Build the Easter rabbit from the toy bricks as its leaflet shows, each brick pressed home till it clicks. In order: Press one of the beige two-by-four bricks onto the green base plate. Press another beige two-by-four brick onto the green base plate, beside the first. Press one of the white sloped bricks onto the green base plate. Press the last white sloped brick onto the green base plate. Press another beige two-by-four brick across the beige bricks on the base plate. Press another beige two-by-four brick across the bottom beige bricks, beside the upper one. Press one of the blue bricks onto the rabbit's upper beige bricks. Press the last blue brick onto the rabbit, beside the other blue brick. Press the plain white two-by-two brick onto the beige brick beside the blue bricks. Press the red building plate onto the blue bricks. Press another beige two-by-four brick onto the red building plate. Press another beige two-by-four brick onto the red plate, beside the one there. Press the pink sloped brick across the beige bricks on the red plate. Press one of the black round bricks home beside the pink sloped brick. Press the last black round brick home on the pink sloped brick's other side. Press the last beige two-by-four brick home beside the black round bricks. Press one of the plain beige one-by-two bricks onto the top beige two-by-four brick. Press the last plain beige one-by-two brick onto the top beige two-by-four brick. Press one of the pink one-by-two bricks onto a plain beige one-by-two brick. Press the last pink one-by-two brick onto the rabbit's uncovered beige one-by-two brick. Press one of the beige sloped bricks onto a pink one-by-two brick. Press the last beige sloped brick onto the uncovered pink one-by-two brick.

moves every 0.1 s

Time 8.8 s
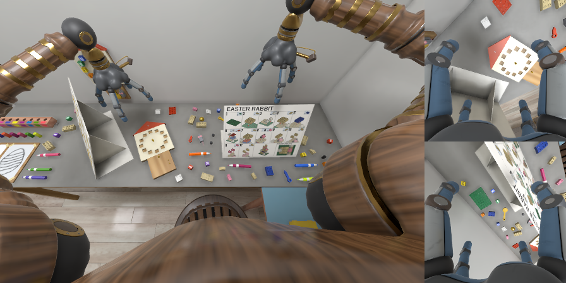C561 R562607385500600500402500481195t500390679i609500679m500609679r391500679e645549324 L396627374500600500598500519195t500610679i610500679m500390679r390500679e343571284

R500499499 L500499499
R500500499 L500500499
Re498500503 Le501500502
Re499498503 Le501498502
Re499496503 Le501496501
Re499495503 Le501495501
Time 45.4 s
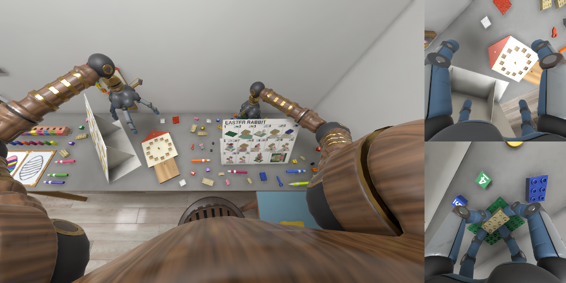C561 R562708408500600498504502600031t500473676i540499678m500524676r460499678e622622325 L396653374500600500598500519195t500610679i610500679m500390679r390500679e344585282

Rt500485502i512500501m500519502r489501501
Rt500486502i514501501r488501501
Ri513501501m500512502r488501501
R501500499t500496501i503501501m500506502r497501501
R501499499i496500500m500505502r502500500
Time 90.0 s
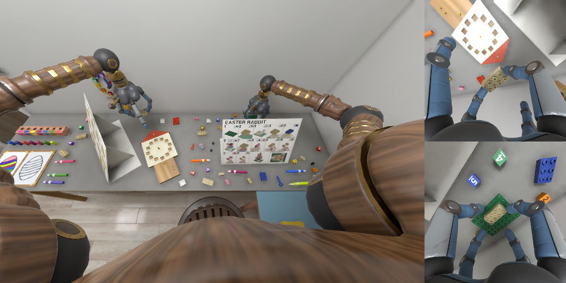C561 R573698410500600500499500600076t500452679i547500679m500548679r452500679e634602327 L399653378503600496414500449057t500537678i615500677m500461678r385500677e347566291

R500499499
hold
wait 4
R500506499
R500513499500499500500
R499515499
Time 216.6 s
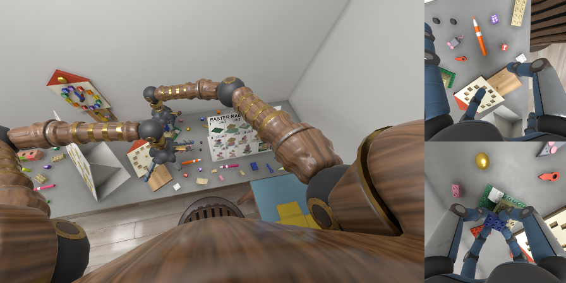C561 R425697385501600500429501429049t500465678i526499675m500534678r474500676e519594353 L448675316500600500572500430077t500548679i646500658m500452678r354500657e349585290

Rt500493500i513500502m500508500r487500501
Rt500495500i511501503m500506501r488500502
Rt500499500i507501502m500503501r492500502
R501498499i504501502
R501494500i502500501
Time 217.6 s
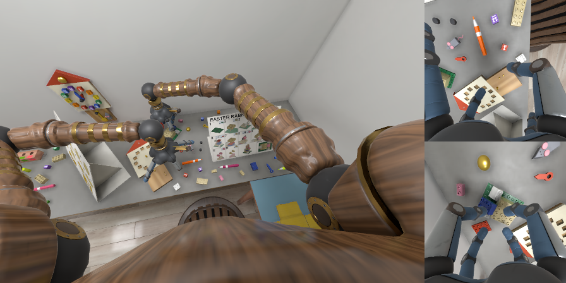C561 R425692384501600500429501429055t500463679i537500679m500538679r462500679e520592354 L448675316500600500572500430077t500548679i646500658m500452678r354500657e349585290

R497499496t500511500i488500500m500488500r513500500e493499497
R498500496t500511500i488500500m500487500r513500500e492498498
R499499497t500511500i488500500m500487500r513500500
Rt500512500i488500499m500487499r513500499
Rt500502499i496500498m500495498r505500498
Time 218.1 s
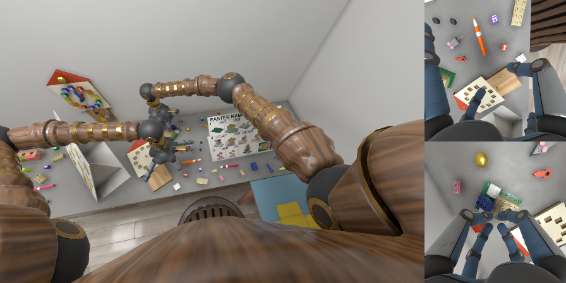C561 R423692383501600500429501429022t500480679i521500679m500521680r479500680e519591354 L448675316500600500572500430077t500548679i646500658m500452678r354500657e350585290

Rt500505497i491500495m500491495r510500495
Rt500504500i496500500m500496500r504500500
Rt500502502i499500502m500498502r502500502
Rt500502501i500500502m500499502r501501502
Rt500502499i497500499m500497499r503500499
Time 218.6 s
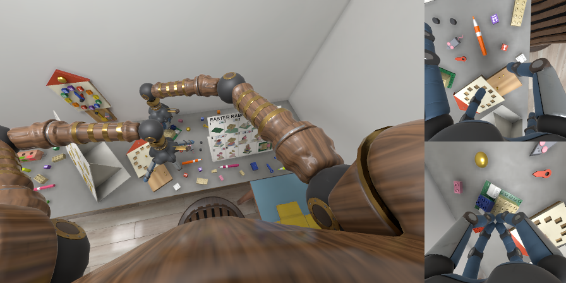C561 R423692383501600500429501429008t500486679i514500679m500513679r487500679e519591354 L448675316500600500572500430077t500548679i646500658m500452678r354500657e349585290

Rt500507496i490500495m500490494r511500494
Rt500501500i499500500m500498499r502500499
Rt500502499i498500498m500496498r504500498
hold
Ri497500498
Rt500502499i497500499
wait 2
R501501499
R501502499
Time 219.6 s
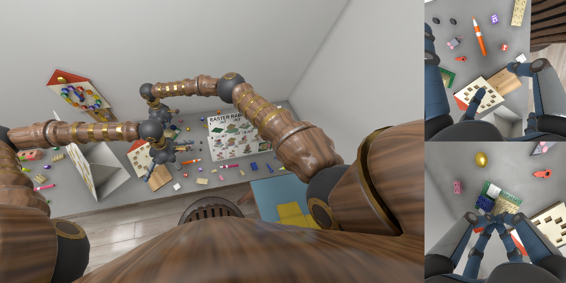C561 R423692383501600500429501429005t500487678i512500678m500512678r489500678e519591354 L448675316500600500572500430077t500548679i646500658m500452678r354500657e349585290

R501503499
R502503499
R502503499
R501504499t500501499i498500499m500497498r503500498
R501504499t500501500m500497499r503500499
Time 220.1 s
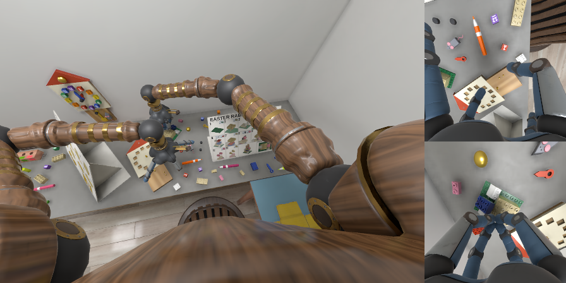C561 R423694383501600500429501429005t500487678i512500678m500512678r489500678e518592353 L448675316500600500572500430077t500548679i646500658m500452678r354500657e349585290

R501504499i499500500m500498499r502500499
R501503499t500501500
R502503499m500498499
R502501499m500499499r501500499
hold
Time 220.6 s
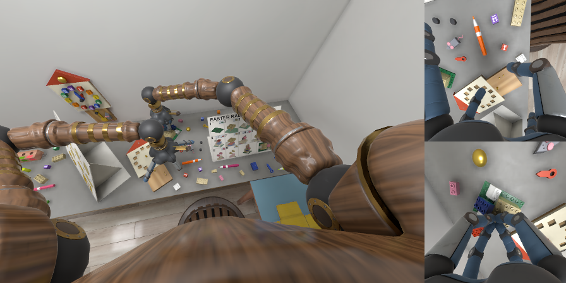C561 R423697383501600500429501429006t500487679i513500678m500512679r488500679e518594353 L448675316500600500572500430077t500548679i646500658m500452678r354500657e349585290

Ri499500499
hold
Ri499500500
hold
Ri499500500
hold
Rm500499500
R501502499
R501505499
R501505499
R502504500
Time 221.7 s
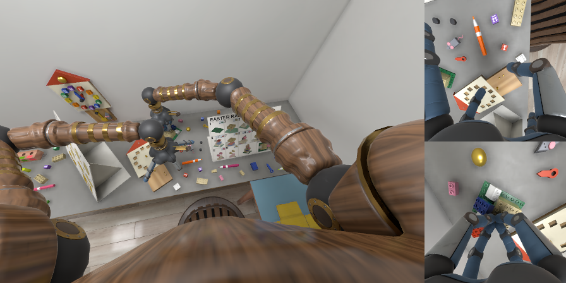C561 R423698383501600500429501429006t500487679i513500679m500512678r488500678e518595353 L448675316500600500572500430077t500548679i646500658m500452678r354500657e349585290

R502506500
R501507499
R501507499500500500500
hold
hold
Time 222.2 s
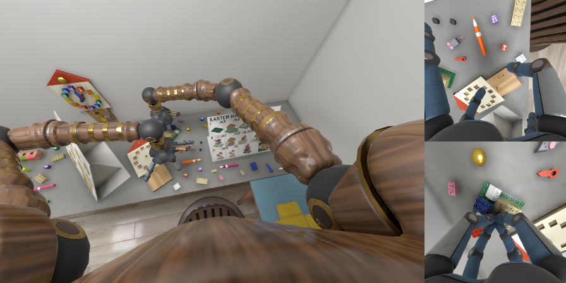C561 R423698384501600500429501429005t500487678i513500678m500512678r488500678e517595353 L448675316500600500572500430077t500548679i646500658m500452678r354500657e349585290

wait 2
R502496499
R502487499
R501485499
R501489499
R501493498t500499500i500500499m500500499r500501500
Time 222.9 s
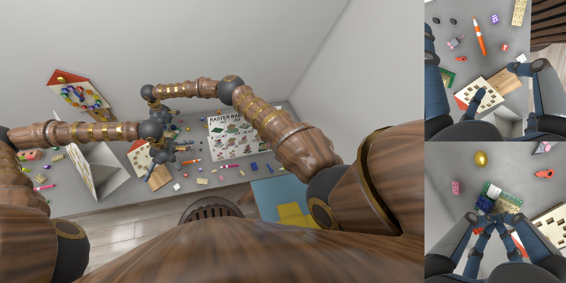C561 R424693383501600500429501429006t500487679i513500679m500512679r488500678e519593353 L448675316500600500572500430077t500548679i646500658m500452678r354500657e349585290

R501494499t500498500i502500500m500502500r498500500
R501490499t500497500i503500500m500503500r496500500e496492501
R502485499m500503500e500491502
R509481501e509492505
R519482502e518492508
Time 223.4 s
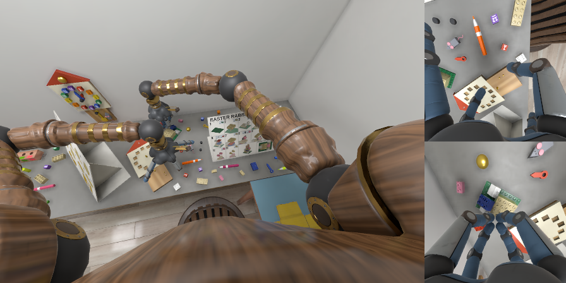C561 R425687383501600500430501429012t500484679i516500679m500516678r484500678e522589356 L448675316500600500572500430077t500548679i646500658m500452678r354500657e350585290

R531487505e530494510
R541493506e537496511
R548497508e542498510
R551500508e546501507
R552502508e545502505
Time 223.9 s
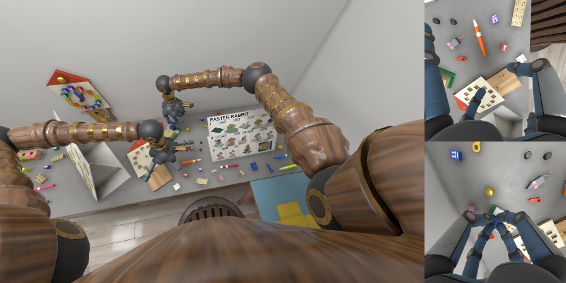C561 R444684387500600501429501429013t500484679i516500679m500516678r484500678e545586362 L448675316500600500572500430077t500548679i646500658m500452678r354500657e349585290

R552503508e543501503 L501500500t500498500m500502500
R551503509e541500501 L499501508t500492500m500507500
R551502509e541500499 L497502517t500489500m500511500
R551503508e540501497 L495503525500498501500t500489500m500511500
R550503508e539501495 L494504531501497501500m500511500
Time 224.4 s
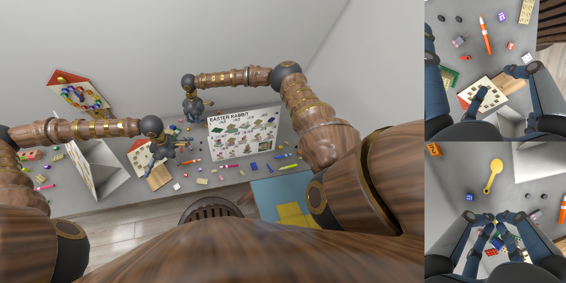C561 R475686393500600500429501429013t500484679i516500679m500516678r484500678e570585363 L446676323500600500573500431057t500537679i646500658m500461679r354500657e350585291

R546503508e536500494 L493505537501495501500t500494498i498500502m500509497r503500502
R542502507e531500494 L491506542501494501500t500499500i500500499m500501500r501500500e507500510
R538502506e527499494 L490507545501494501500t500498499i500501500m500503499e509500512
R534502505e523499494 L490507546501494501500t500489495i496500503m500517493r503500503e510502512
R529501504e519500494 L490506547502494501500t500500501i501500499m500499501r498500499e511503513
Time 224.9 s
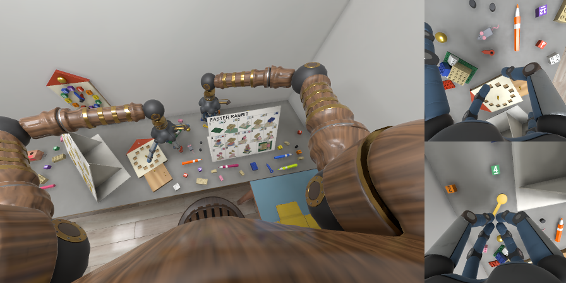C561 R495687397500600500429500429013t500484679i516500679m500516678r484500678e589584359 L440680344498600500579501438044t500532678i645500658m500469677r355500658e353585296

R524501503e515501495 L490506547502494501500t500498500i500499500m500503499r500500501e513503515
R520501502e511501496 L490507546502494501500t500491496i495500504m500513494r505500504e514503516
R516500502e508501497 L490507544502494501500t500500501i501500499m500500501r500500499
R508500501e502501499 L491506541502494501500t500496499i497500503m500506498r502500502
L492506537502495501500t500508504i504500497m500487506r495500496
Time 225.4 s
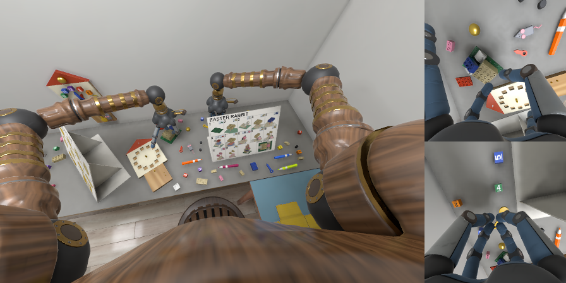C561 R507688400500600500429500429013t500484679i516500679m500516678r484500678e596584357 L434684372496600501586504449027t500526676i643500660m500479675r357500660e361586304

R500499498 L493506533502496501500
L493507528502497501500
L494507523i501500499e513504511
L496508519501499500500
L498510511
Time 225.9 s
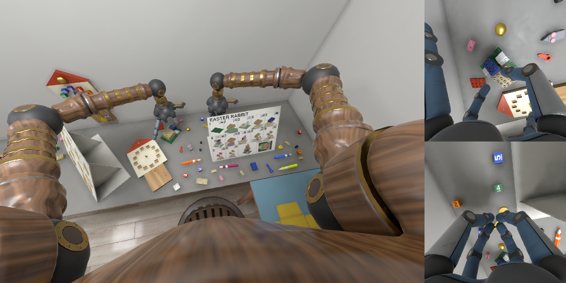C561 R507688399501600500429501429013t500484679i516500679m500516678r484500678e596584357 L430689388495600502589505454043t500531679i645500658m500469679r354500658e367589310

L500511503
L500507499
R500499499 Li502500498
hold
hold
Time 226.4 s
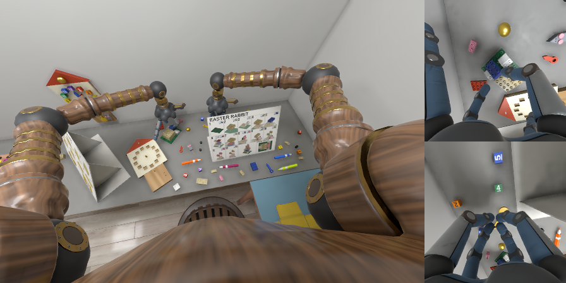C561 R507688399501600500429501429013t500484679i516500679m500516678r484500678e596584357 L430692389495600502589505454043t500531679i644500659m500469679r354500658e368591310

hold
hold
R499500499
hold
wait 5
L500507499
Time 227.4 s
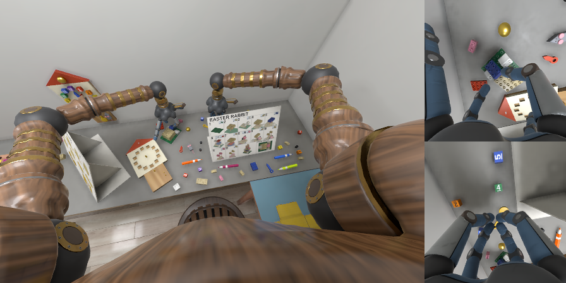C561 R507688399501600500429501429013t500484679i516500679m500516678r484500678e596584357 L430692389495600502589505454043t500531679i644500659m500469679r354500658e368591310

L500515499
L500518499e507510502
L500517499e506509501
L500514498e506508502
L500511498
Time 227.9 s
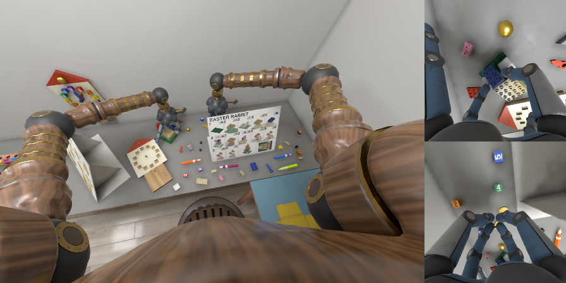C561 R506688399501600500429501429013t500484679i516500679m500516678r484500678e596584357 L429702389495600502589505454043t500531679i644500659m500469679r354500658e370595310

L500505499
L500501499
hold
Lt500496500i502500498m500505500
hold
Lt500495500m500505500
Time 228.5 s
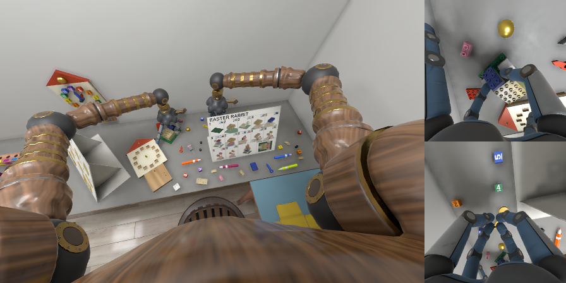C561 R507688399501600500429501429013t500484679i516500679m500516678r484500678e596584357 L429703389495600502589505454036t500528679i643500660m500472679r354500658e371596310

Lt500496500m500505500
Lt500496500m500505500
Lt500495500m500505500
Lt500499500m500502499
Lt500497498i501500499m500506497r501500501
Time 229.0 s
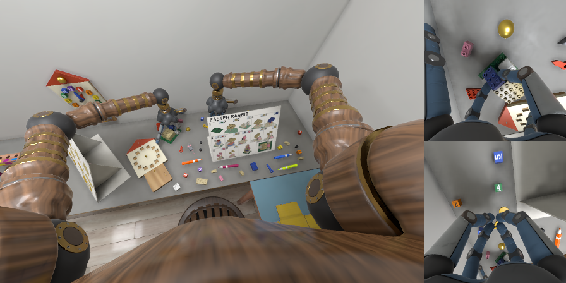C561 R506688399501600500429501429013t500484679i516500679m500516678r484500678e596584357 L429703389495600502589505454029t500524679i643500660m500475680r354500658e371596310

Lt500495496i496500503m500510494r506500505
Li493500506r510500508
Lt500494498i492500506
Lt500494498i494500504m500509497r508500506
Li495500503r508500506
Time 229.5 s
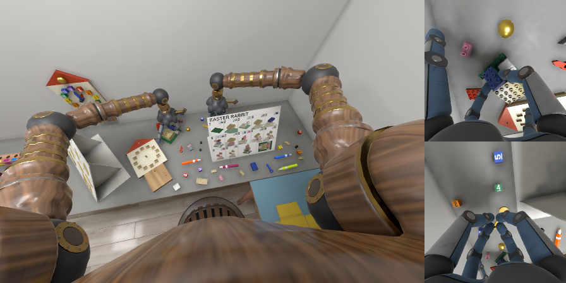C561 R507688399501600500429501429013t500484679i516500679m500516678r484500678e596584357 L429703389495600502589505454028t500524679i632500669m500477679r366500667e371596310

Li494500504r508500505
Li493500504m500509495r508500505
hold
Li495500503r506500504
Li495500502r505500503
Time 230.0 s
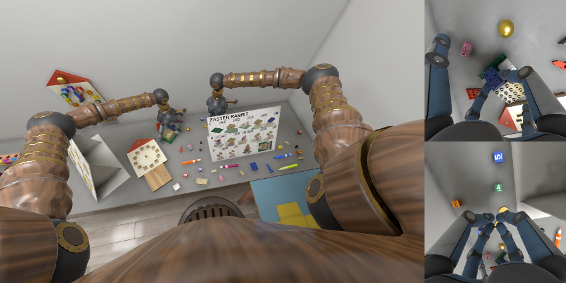C561 R507688399501600500429501429013t500484679i516500679m500516678r484500678e596584357 L429703389495600502589505454027t500524679i624500674m500477679r376500674e371596310

hold
Li497500501r501500500
Li495500502
L500498499r501500500
L500497500r503500501
L501495500
L501493500t500494497m500509496r504500501
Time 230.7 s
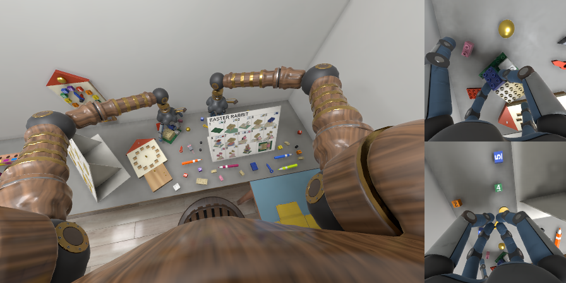C561 R507688399501600500429501429013t500484679i516500679m500516678r484500678e596584357 L429702389495600502589505454027t500524679i616500677m500477679r381500676e371596310

L501493500
hold
hold
L500499499
R505499500 L500495499
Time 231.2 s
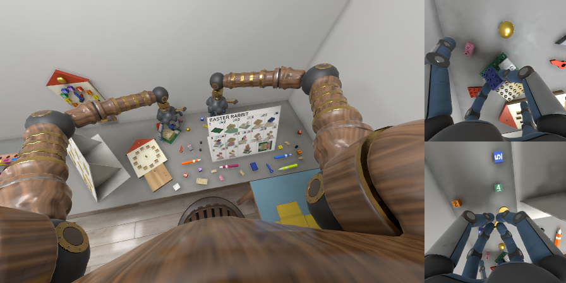C561 R507688399501600500429501429013t500484679i516500679m500516678r484500678e596584357 L430700389495600502589505454027t500524678i616500677m500476679r384500676e371595311

R513499501 L500489499
R520499503 L503483498
R524499504 L507478495500499500500e499489503
R525500504 L514480491500495500500e501491504
R523500503 L523486488500489499500e505500504
